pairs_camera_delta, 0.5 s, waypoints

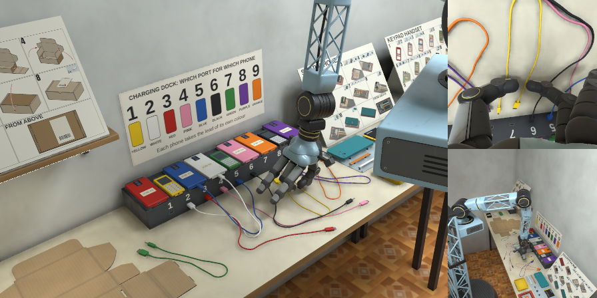R 222 120 1395, -12 88 47, -79 20 -58, 12, tips 0 -18 158, 30 125 157, 0 17 160, -30 125 157. Base. Camera 822, -8 -87 -48

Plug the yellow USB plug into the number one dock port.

position x=-22 y=-80 z=-20 rotation rx=+2.1 ry=+3.1 rz=-1.4 grip=+1 thumb thumb_x=+0 thumb_y=+0 thumb_z=+0 index index_x=+0 index_y=-1 index_z=+0 middle middle_x=+0 middle_y=+0 middle_z=+0 ring ring_x=+0 ring_y=+0 ring_z=+0 | base forward=+0 left=+0 turn_left=+0.0
